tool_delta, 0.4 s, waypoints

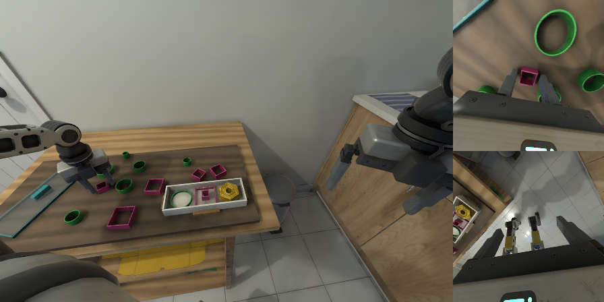R 253 251 174, 0 100 0, 92 0 -40, 110. L -418 452 347, 0 100 0, 78 0 63, 45. Base. Camera 1290, 0 66 75, 100 0 0

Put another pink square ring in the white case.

R500500500 L500500498500500500481 B500500500
